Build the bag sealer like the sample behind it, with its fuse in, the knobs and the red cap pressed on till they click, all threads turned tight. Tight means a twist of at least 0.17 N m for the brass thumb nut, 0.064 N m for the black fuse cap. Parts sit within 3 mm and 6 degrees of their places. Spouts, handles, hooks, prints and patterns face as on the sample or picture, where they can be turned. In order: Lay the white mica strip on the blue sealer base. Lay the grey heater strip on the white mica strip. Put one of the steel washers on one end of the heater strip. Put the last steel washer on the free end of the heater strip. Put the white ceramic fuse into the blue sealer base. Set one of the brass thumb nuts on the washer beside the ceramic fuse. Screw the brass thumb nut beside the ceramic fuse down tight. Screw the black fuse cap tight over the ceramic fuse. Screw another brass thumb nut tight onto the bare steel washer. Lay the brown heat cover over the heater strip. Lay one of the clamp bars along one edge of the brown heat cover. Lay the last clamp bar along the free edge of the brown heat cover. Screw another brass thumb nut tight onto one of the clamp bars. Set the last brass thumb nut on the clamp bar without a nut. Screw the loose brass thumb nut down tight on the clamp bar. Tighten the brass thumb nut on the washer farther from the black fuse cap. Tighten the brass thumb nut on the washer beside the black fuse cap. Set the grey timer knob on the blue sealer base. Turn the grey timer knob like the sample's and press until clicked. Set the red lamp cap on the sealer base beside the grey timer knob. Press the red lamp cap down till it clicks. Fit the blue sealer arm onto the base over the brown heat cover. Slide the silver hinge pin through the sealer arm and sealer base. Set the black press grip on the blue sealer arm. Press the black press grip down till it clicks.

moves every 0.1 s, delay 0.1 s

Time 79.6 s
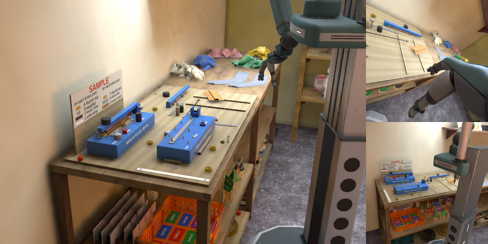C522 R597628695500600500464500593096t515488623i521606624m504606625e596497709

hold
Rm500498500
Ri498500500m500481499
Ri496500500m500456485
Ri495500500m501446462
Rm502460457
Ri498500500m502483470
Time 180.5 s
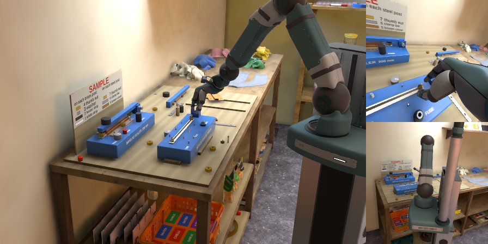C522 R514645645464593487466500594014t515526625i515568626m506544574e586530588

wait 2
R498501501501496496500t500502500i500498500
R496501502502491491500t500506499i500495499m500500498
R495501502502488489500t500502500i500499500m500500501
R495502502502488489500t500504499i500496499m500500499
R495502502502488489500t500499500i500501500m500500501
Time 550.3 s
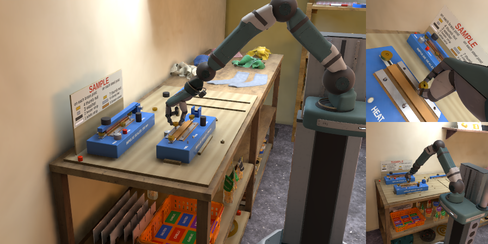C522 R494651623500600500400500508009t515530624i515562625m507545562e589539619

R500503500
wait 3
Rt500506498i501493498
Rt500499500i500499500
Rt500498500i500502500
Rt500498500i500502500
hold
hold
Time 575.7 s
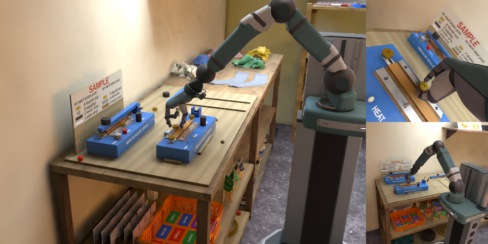C522 R494652623500600500400500508016t516525624i515568626m507544573e588539619

R500501499505493500500i500501500
R501501499509488500500i500501500
R501501498511485500500
R501501498511485501500
R501501498511485502500t499499501
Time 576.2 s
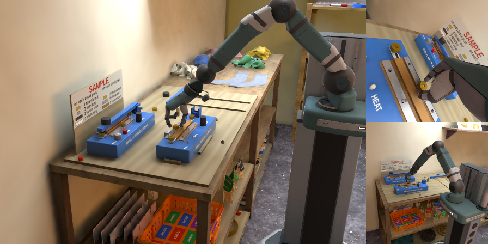C522 R494652623499599513401500490016t516525624i515569626m507544574e588539618

R501501498510487502500
R501501498506492501500t499498501
hold
hold
Rt500501500i500498500
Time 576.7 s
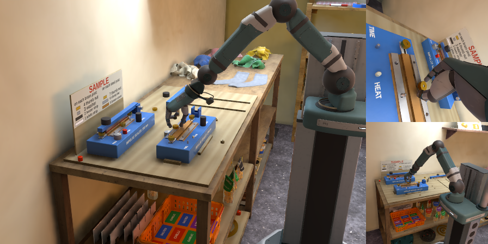C522 R494652622494597524403500474016t515525625i515569626m507544574e588539617

Rt500506500i500494500
hold
Rt500507500i500494500
Rt501507499i500499499
Rt501503499i500496499
Rt502510497i502488497m500500499
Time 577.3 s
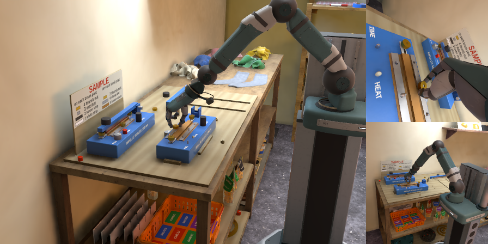C522 R494652622494597524403500474009t514530625i515565626m507544574e588539617

Rt502517494i503480494m500500497
Rt502519494i503480493
Rt501512496i502487496m500500497
Rt501510497i502489497m500500497
Rm500500497
R500500500m500500497
Rm500500497
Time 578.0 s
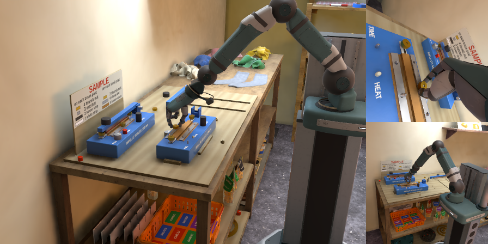C522 R494652622494597523403500475008t514530624i515563626m507544568e588539617

R500500501497504499500
R499500501493509499500m500500497
R499500502491512498500
R500500502490513499500
R500500502490514499500m500501498
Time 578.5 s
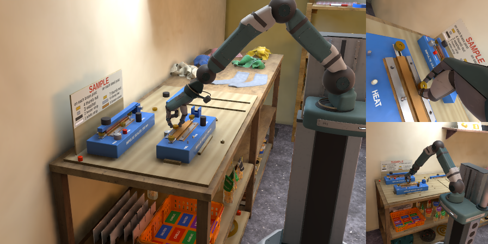C522 R494652622498599514401500488008t513530624i516563626m507544564e588539618

R500500502490514500500t504513497i501487496
R500500503490514500500t506515496i502485495
R501500503490514500500t506518495i502483494
R501501503490514501500t508520494i503482494
R501501504490514502500t509522493i503480493
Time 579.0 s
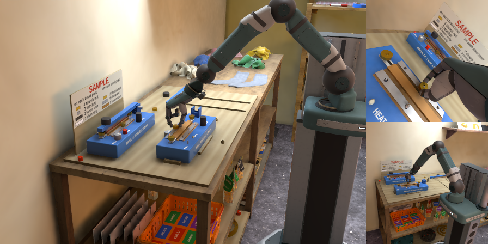C522 R494652622500600496401500513008t510531624i516563625m507545563e588539619

R502501504490514502500t511523493i503479492
R502501504490514503500t511522493
R501501503493510502500
R501501503497505501500t514522493
hold
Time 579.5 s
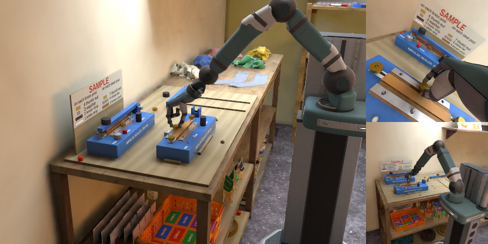C522 R494652622493598482406500534007t507532623i517563626m507545563e588539620

hold
R500500500500500500500t516522493
hold
Rt518522492
hold
Rt515518495i501483494
Rt506507499i500493498
Rt499499500i500501500
Rt500497500i500503500
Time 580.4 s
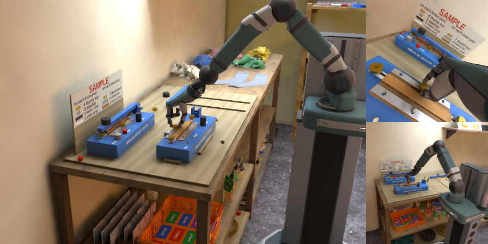C522 R494652622493598481406500534008t507531624i517563626m507545563e588539620

Rt501495500i501504500
Rt505492501i499506500m500499505
Rt508493501m500499506
Rt509494501i498502500m499500506
Rt508496500m499500506
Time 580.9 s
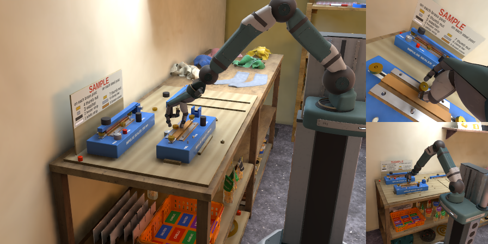C522 R494652622493598481406500534019t513523624i516570626m507544568e589539620

Rt505498500m500499505
Rt501501500m500500502
Rt498503500m500500502
Rt497503500
R500499500
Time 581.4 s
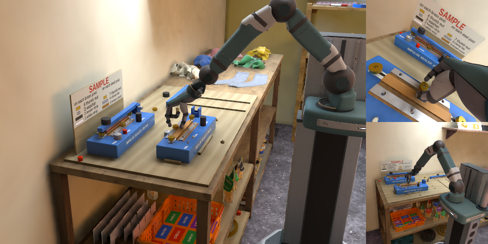C522 R494652622493598481406500534019t517523624i515570626m506544573e588539620

R501496501t498501500m500500501
R501491502
R501481502
R500472500
R500469500
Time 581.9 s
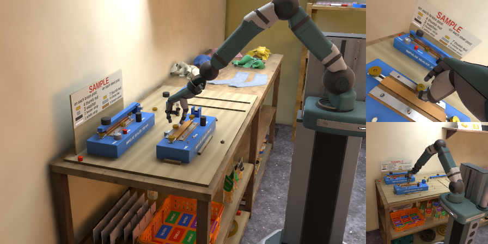C522 R494646623493598482406500535018t515524624i515570626m506543574e591537620

R501474500
R500485500
R500494500
hold
hold
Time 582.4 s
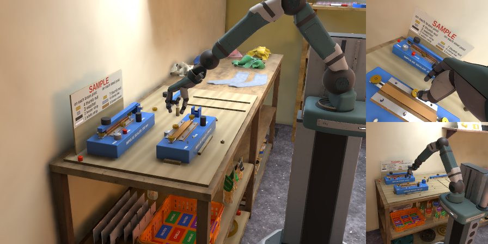C522 R494637623493598482406500535018t515524624i515570626m506543574e596533619

hold
hold
hold
R500501500
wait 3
B498500500
B490500499
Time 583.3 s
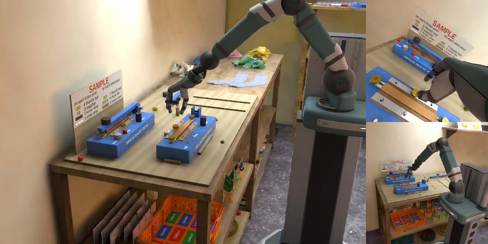C522 R494638623493598482406500535018t515524624i515570626m506543574e596533619

B477500499
B464500498
B453500497
B445500496
B439500495
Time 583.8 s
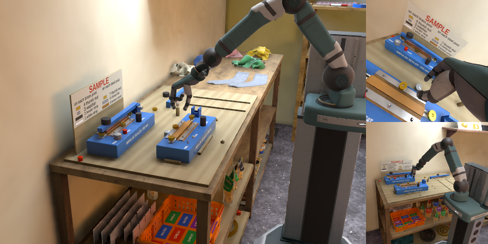C522 R499638637493598482406500535018t515524624i515570626m506543574e600533633

B435500495
B434500495
B437500496
B441500496
B448500496
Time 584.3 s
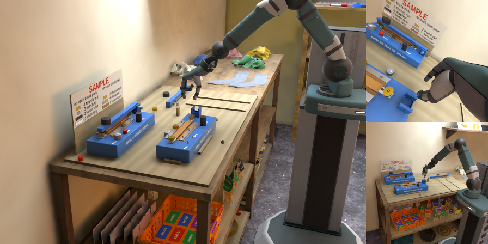C522 R510638671493598482407500536018t515524624i515570626m506543574e611533665

B457500496
B469500498
B481500499
B493500498
B499500490
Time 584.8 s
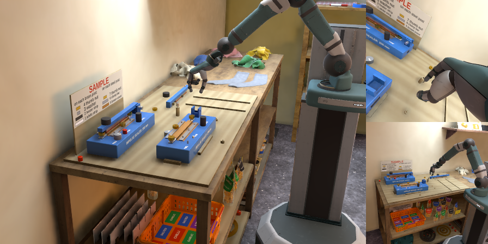C522 R516637692492598482407500537018t515524624i515570626m506543574e618533685

B501500477
R500500501 B500500461
R500500502 B500500447
R500500501 B500500437
B500500431
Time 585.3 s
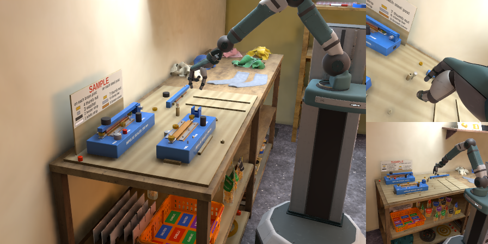C522 R517638709491598483412500547018t515524624i515570626m506543574e617533691

B500500427
R500500501 B500500426
B500500430
B500500437
B500500447
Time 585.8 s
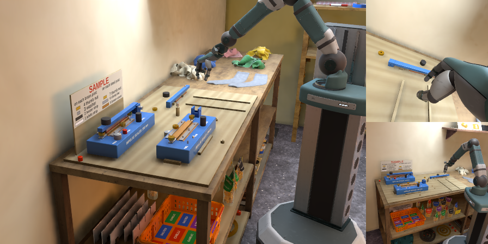C522 R527638749487598486427500568018t515524624i515570626m506543574e619533706

B500500459
R500500499 B500500474
B500500489
R499499499
hold
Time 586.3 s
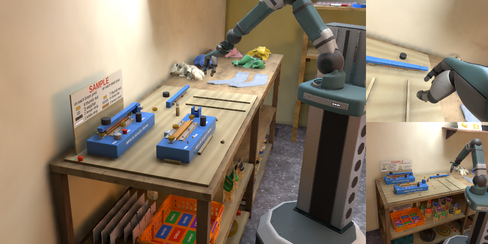C522 R535638767485598488437500577018t515524624i515570626m506543574e621533713

R500500500
hold
hold
hold
R487504491501496499500t500498500i499502500
R473508481502491499500
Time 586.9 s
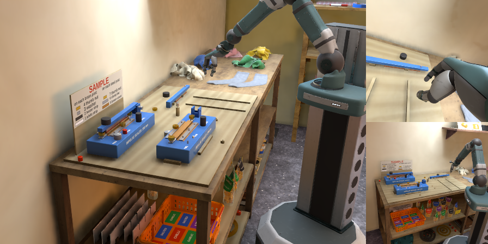C522 R535638767485598488436500577018t515524624i515570626m506543574e621533712

R461511474502488498500i500501500
R456512470503487498500
R454512468503486498500
R454512467503486498500
R454513467503487498500
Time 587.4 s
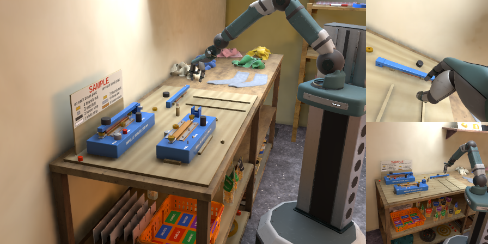C522 R516643754491599489422499562021t515522624i515572626m506544574e609540711

R454513467503487499500
R454513467503487499500
R454513466503487499500
R454513467503488499500
R455513467503488499500
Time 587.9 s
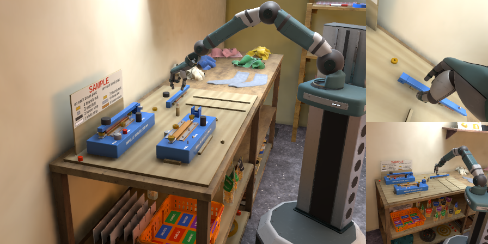C522 R492650738497600494409500542021t515522624i515572626m506544574e594555707

R456514468503489499500
R457515469503489500500
R465517475503491500500
R477517482502494500500
R489511491
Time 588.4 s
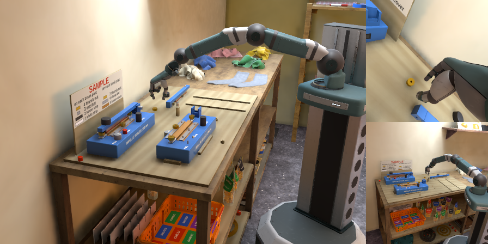C522 R470658722501600499403501523021t515522624i515572626m506544574e581579701

R496504497
hold
hold
hold
hold
R499507495500499500500
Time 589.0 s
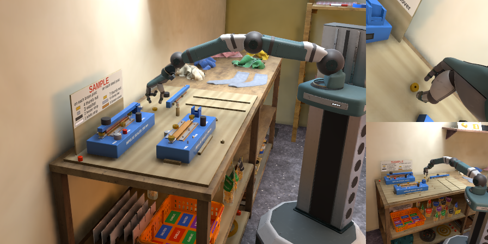C522 R467661720500600500402500521021t515522624i515572626m506544574e579585700

R498513492
R499516494
R500515498
R500512499
R500508499
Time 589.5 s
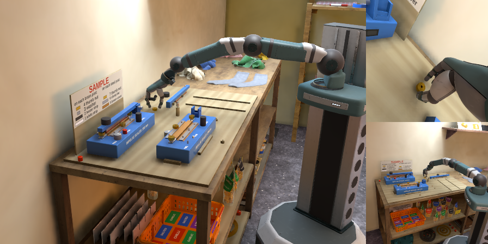C522 R467667718500600500402500520021t515522624i515572626m506544574e579588700

R500504500
R500501500
hold
Rt501506500i500493500
hold
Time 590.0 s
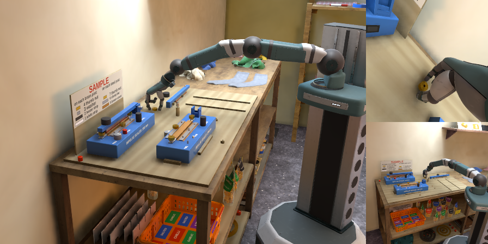C522 R467669718500600500402500520020t515522624i515571626m506544574e578590699

Rt500505500i500493499
Rt500504500i500493499
Rt500504500i500494500
Rt500501500i500499500
Rt500506498i501495498m500500499
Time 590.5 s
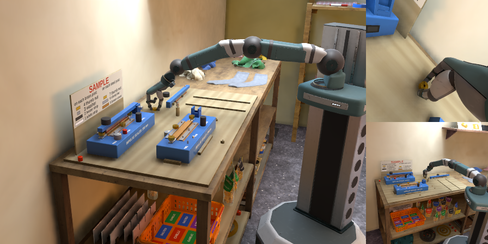C522 R467669718500600500402500520010t515528625i515563626m506544574e578590699

Rt501511497i502491497m500500497
Rt501513496i502488496
Rm500500497
Rt501513497i502487496m500500497
Rm500500497
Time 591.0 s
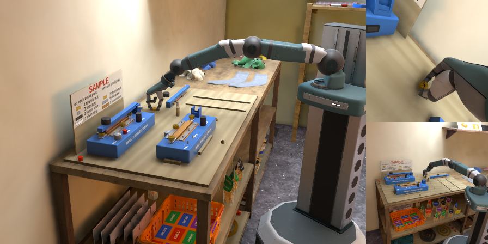C522 R467669718500600500402500520008t515530624i516563625m506544571e578590699

Rm500500497
hold
Rm500500497
R501499498500499500500
R506496486500498500500m500500497
R511492473500496501500
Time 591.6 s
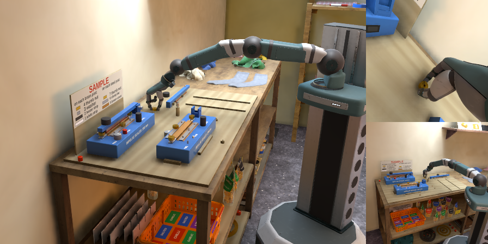C522 R467669717500600500402500519009t515530624i516562625m507544566e578589699

R516488461500495500500
R518487456500494500500i501487496m500501498
R519487453500493500500
R520487452500493499500
R519486451500493499500
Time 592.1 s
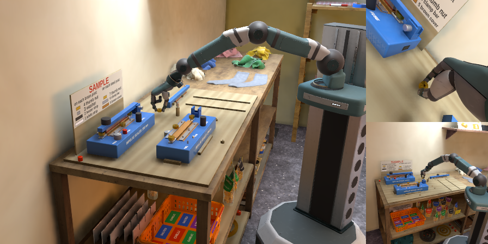C522 R475664698499600500400499510009t515530624i515562625m507545563e582571691

R519486451500493500500
R519487451500492500500
R519487451500492499500
R519487452500492499500
R519487452500492499500
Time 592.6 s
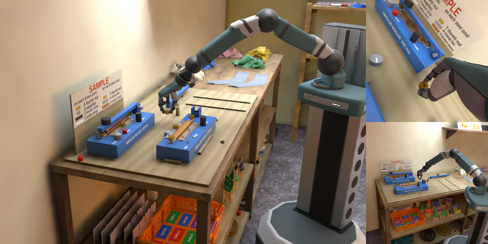C522 R485657673499600500400499496009t515530624i515562625m507545562e589557680

R519486451500492500500
R519486451499492500500
R520487451499492500500
R519487451500492499500
R519487451500492499500
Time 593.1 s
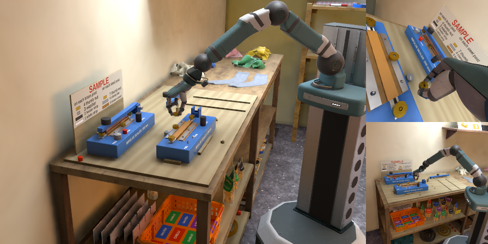C522 R495650648499600500402499481009t515530624i515562625m507545562e596549671

R520488451500491500500
R520491451500491500500
R518495454500492500500
R514506465500494500500
R509515479500497500500
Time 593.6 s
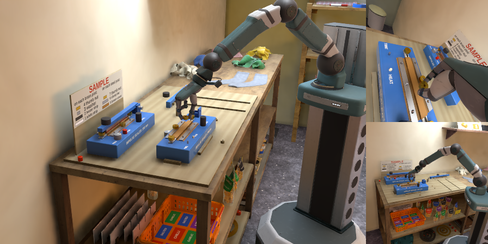C522 R505644623499600500406500466009t515530624i515562625m507545562e601545662

R504513490
R501505496500500500500
R501499498500500500500
R501499499
hold
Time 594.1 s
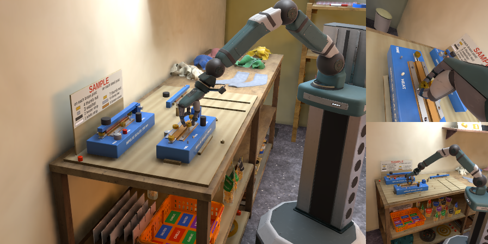C522 R507649618500600500407500463009t515530624i515562625m507545562e601547659

hold
R500503501
R501506501
R501508500
R500507500
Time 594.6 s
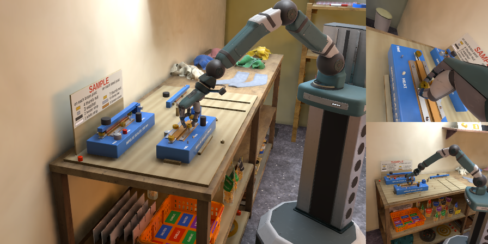C522 R507650618500600500407500463009t515530624i515562625m507545562e600547659

R500505500
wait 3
Rt501510497i502490497
Rt500503499i500497499
Rt500499500i500501500
Rt500497500i500503500
Rt500497500i500503500
hold
Rt500499500m500499503
